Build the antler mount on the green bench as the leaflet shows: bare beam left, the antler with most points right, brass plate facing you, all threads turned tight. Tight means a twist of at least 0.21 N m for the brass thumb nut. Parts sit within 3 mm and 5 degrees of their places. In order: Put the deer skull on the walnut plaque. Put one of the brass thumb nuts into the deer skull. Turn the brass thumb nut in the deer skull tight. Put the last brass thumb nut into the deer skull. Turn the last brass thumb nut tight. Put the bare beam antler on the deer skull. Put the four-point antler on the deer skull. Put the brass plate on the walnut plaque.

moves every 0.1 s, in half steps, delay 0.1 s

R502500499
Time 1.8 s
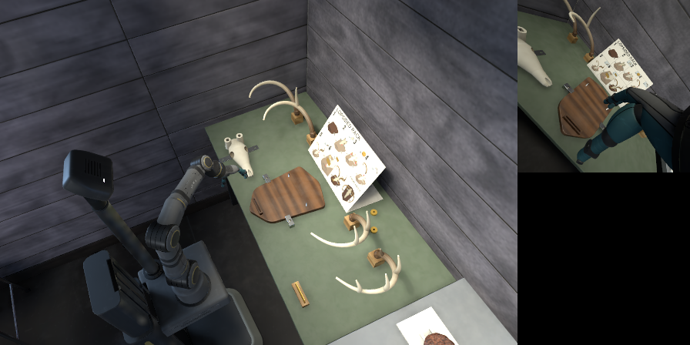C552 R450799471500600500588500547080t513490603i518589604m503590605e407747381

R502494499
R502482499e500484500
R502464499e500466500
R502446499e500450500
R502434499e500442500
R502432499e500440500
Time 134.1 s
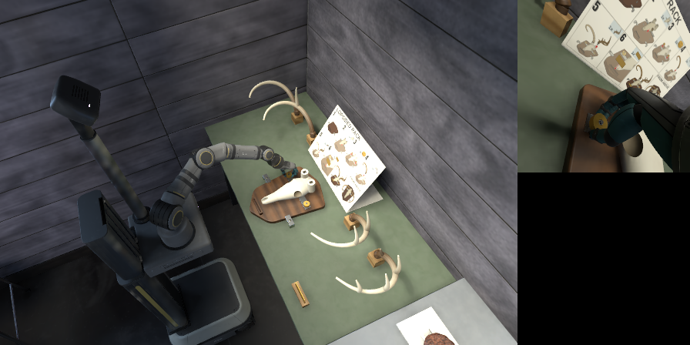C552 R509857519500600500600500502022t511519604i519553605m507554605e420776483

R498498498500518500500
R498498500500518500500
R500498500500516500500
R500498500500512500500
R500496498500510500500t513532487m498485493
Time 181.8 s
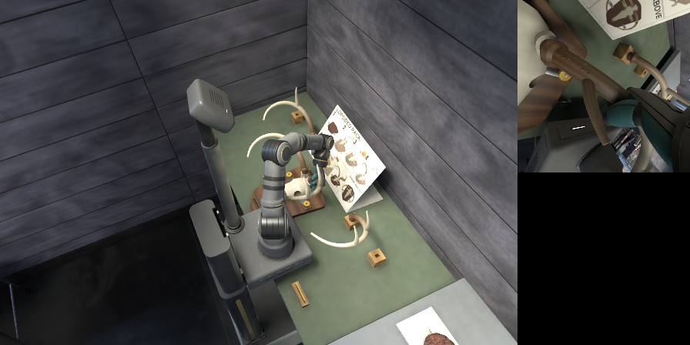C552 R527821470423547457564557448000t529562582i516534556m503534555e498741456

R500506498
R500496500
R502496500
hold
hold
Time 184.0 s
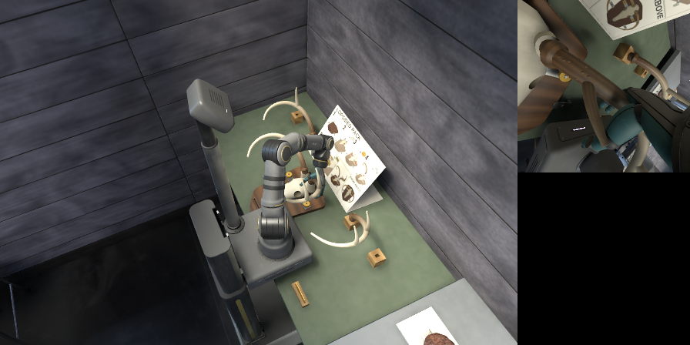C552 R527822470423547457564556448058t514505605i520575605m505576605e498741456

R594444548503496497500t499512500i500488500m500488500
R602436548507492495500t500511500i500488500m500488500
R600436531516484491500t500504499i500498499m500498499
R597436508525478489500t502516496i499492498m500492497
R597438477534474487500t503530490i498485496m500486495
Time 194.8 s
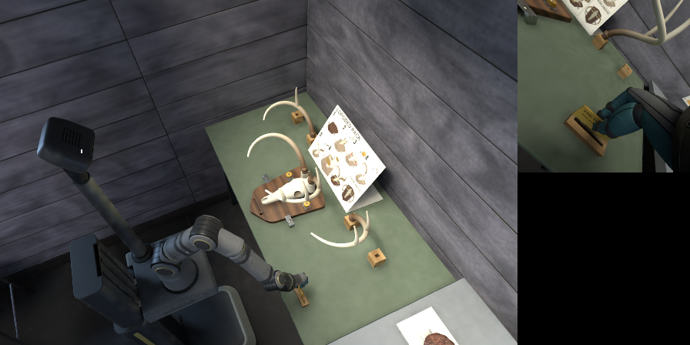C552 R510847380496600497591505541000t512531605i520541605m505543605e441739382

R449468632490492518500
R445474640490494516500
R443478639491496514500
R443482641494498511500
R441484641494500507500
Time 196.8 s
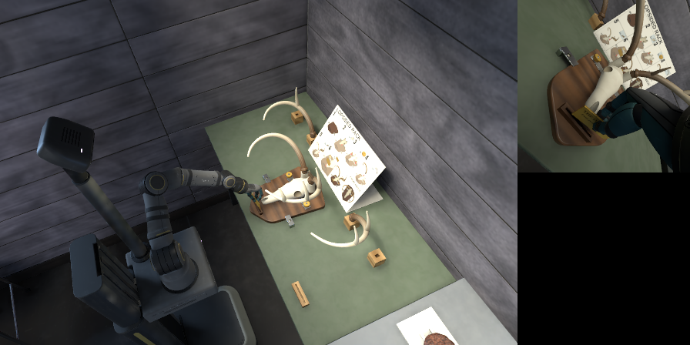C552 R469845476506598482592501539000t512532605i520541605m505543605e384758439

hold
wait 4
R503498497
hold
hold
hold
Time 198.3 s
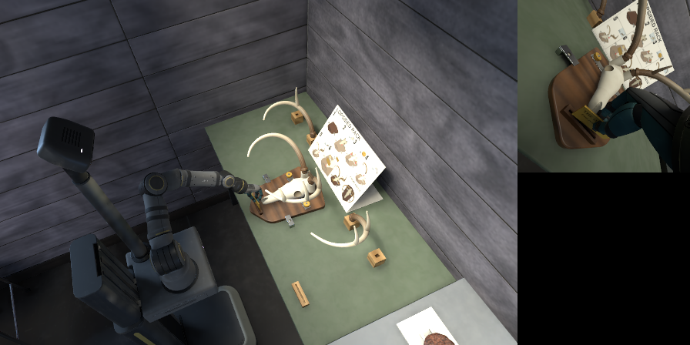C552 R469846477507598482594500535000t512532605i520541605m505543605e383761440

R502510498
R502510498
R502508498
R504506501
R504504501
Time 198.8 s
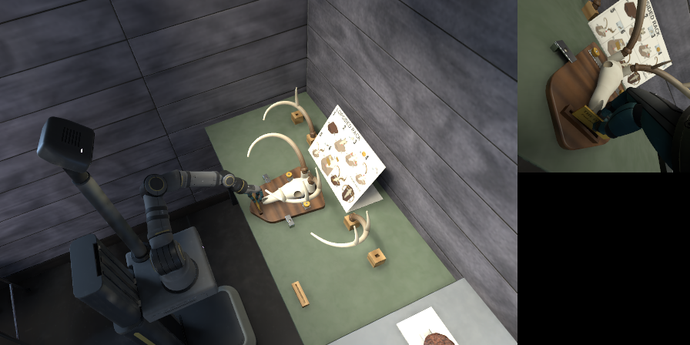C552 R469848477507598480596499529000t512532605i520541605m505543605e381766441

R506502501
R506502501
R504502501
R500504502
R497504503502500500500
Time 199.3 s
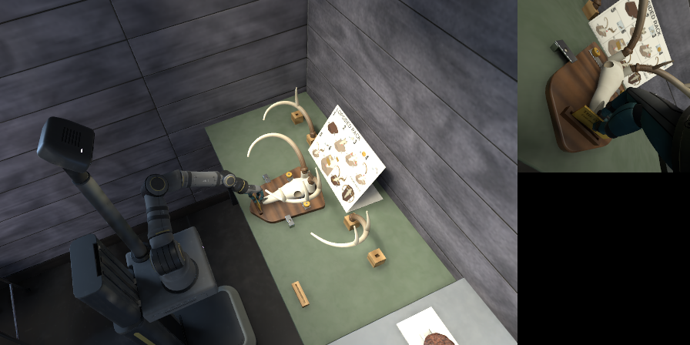C552 R470849477507598480596499529000t512532605i520541605m505543606e382766442

R497506505504500501500
R497506503507500504500
R500506500511500504500
R501506496515500507500
R501508494517500508500
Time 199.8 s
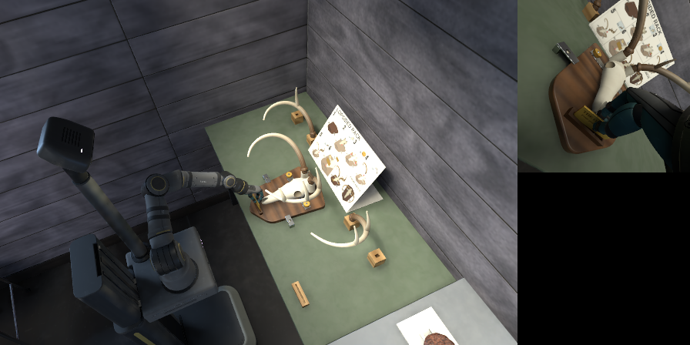C552 R469850478505599484596500529000t512532604i520542605m505543605e383766442

R504508493517500508500
R504510493517500508500
R504508493515500505500
R504508493513500505500
R503506495509500504500
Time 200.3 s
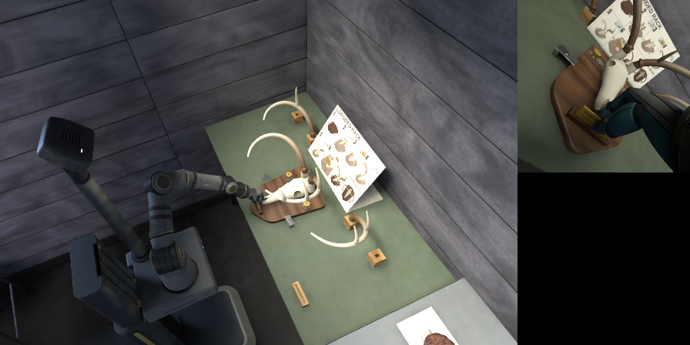C552 R470852477501600495596501529000t512532604i520542605m505543605e388759440

hold
hold
R502500498502500500500
hold
Rt504516494i499497499m499493497
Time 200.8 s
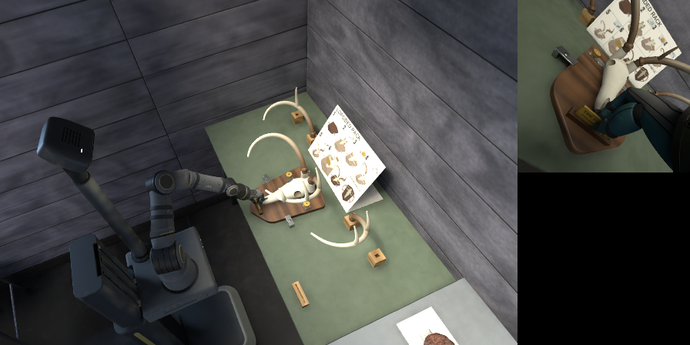C552 R470853477500600498596501529000t512532604i520542605m505543605e392756439

hold
R500492498
R500480498
R500468498
R502460498e482488490
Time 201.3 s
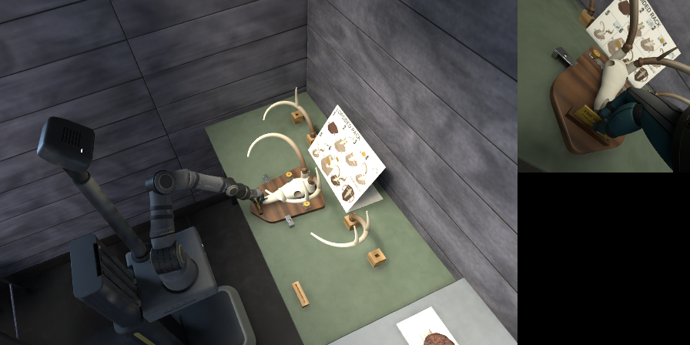C552 R470851477500600498596501529000t512532604i520542606m505544606e392756439

R502464498
R500476498
hold
hold
hold
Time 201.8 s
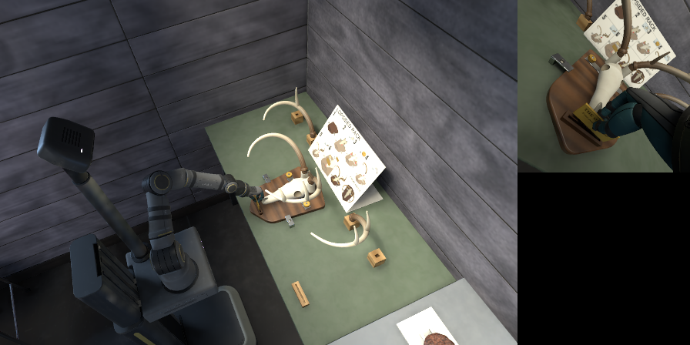C552 R470846477500600498596501529000t513532604i520543606m504543606e389754437

R502498498
hold
R502498498494498499500
R500500502484492497500
R497500503475488493500
R497500503469484491500
R495502503472486490500
R498506502481490494500
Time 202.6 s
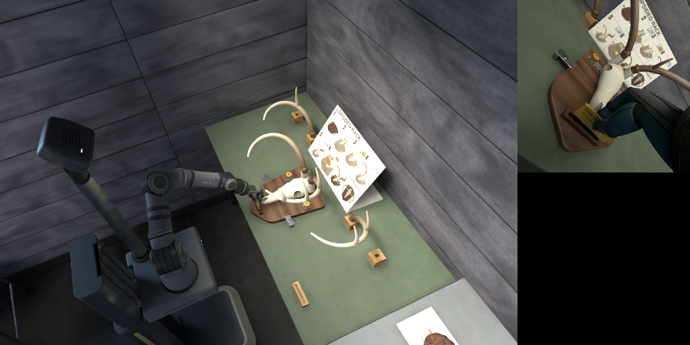C552 R469846477503599486594502535000t513532604i520543606m504543606e385760440

R500510500
hold
R504506499
R504504499
R506502499
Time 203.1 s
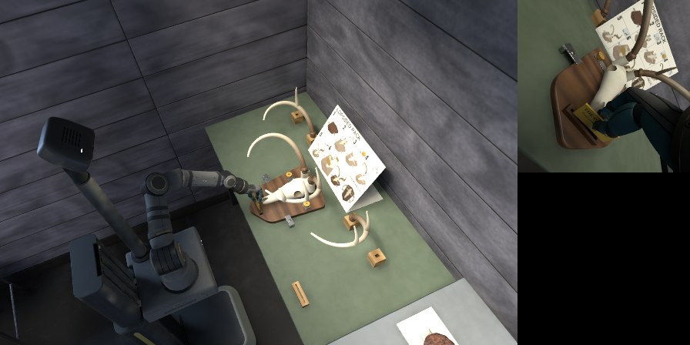C552 R469848477506598480593502538000t513532604i520543606m504543606e384762441

R506502501
R503502503
R499504504
R497504503
R495506505502500500500
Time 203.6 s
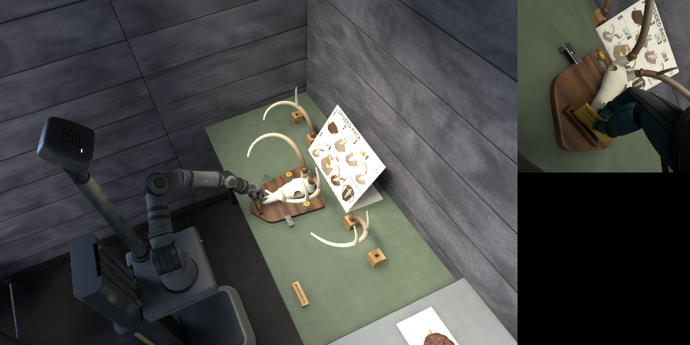C552 R470848478506598480593502538000t513532604i520543606m504543606e385763441

R497506503505500503500
R500506500511500504500
R503506495515500507500
R504506493519500508500
R504508493519500508500
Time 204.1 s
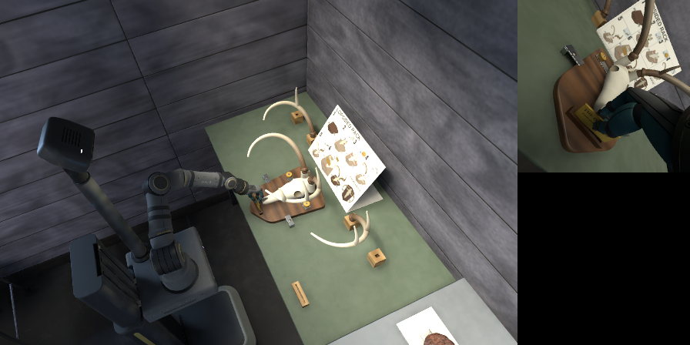C552 R469850478504599484593502538000t513532604i520543606m504543606e386761441

R504508493517500508500t502516494i499495498
R504508491515500505500
R504508491513500505500
hold
R503502495505500503500
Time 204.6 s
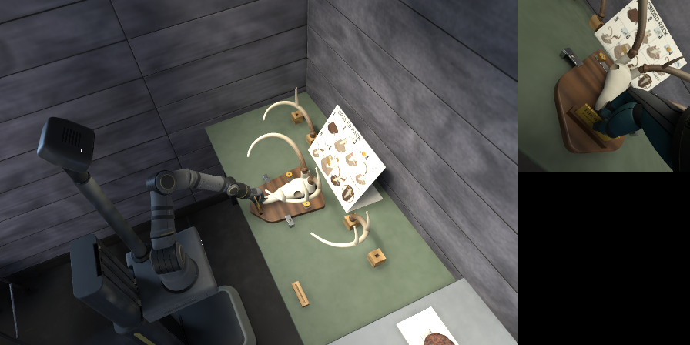C552 R470852477500600495592502538000t512532604i520542606m504543606e395753437

hold
hold
hold
hold
R500500498t501508497i500498499m500497498
Rt499500500i500501500m500499500
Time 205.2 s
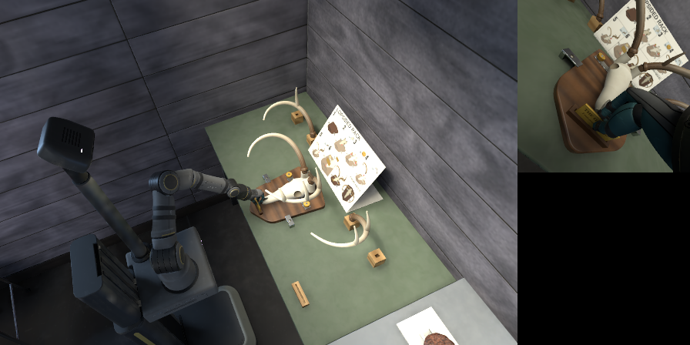C552 R470852477499600497592502538000t512532604i520542606m504543606e397752437

Rt500499500m500501500
Rt500499500i500502501m500502500
Rt500499500i500503501m500503500
Rt500498499i500505501m500504500
Rt501493499i499514499m500509500
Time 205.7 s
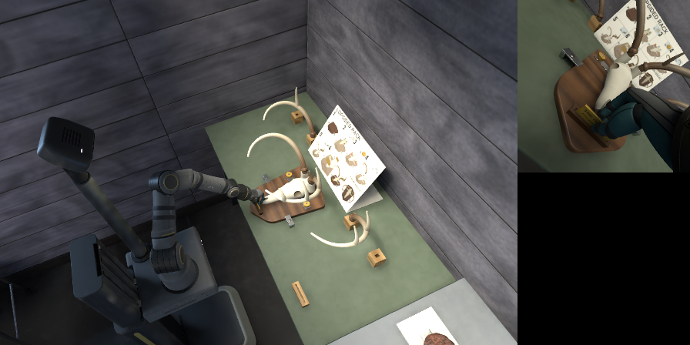C552 R470852477499600497592502538002t512529605i520543606m505545606e397752437

Rt501491500i500514500m500511500
Rt501494500
Ri501505499
Rm501503500
hold
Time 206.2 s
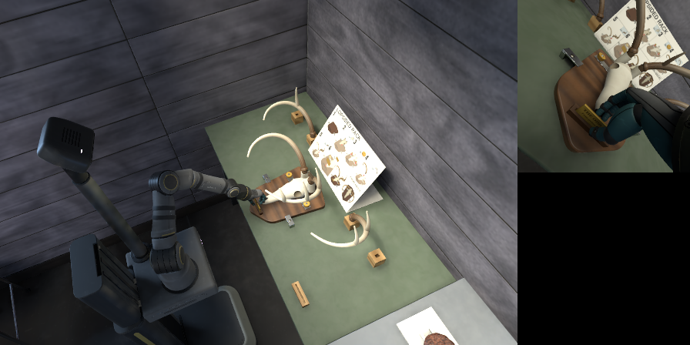C552 R470852477499600497592502538021t513522604i520556605m504555605e397752437

hold
Ri500502500m501503500
hold
hold
Ri501502501m501503501
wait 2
R497458495499486504500t500494500i500510500m500510501
R488420487496474509500t500489500i500517499m500518500
R466396466493462513500t500484500i500522499m500522499
R443400443491458514500t500482500i500517499m499517499
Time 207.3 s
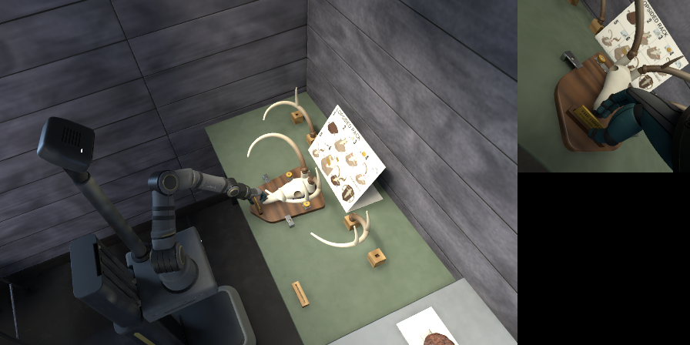C552 R469848476498600497590504542034t513517604i520564605m506565605e398748434

R424412424490458516500t500483500i500512500m499511500
R419424421491460514500t500489500
R436448437491470512500
R461472461
hold
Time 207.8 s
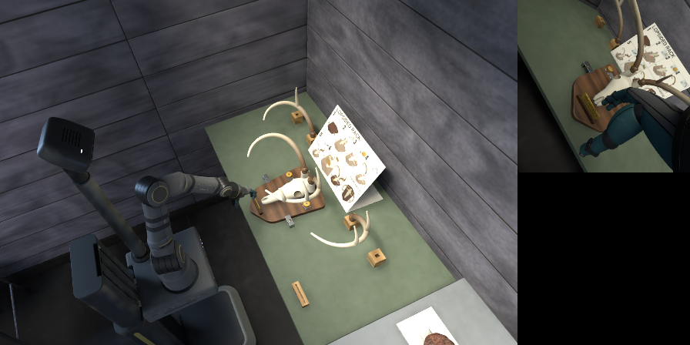C552 R457831464491599490576513564074t513496605i520583605m505583605e397730411

hold
hold
hold
hold
hold
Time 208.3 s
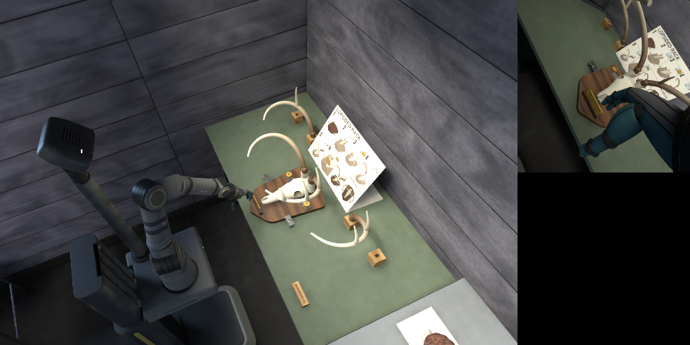C552 R454830462490599488573516566074t513496605i520583605m505583605e397729409

hold
hold
hold
hold
hold
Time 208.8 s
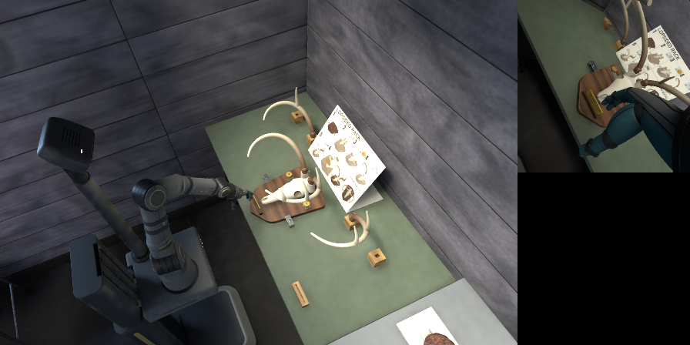C552 R454830462490599488573516566074t513496605i520583605m505583605e397729409

done
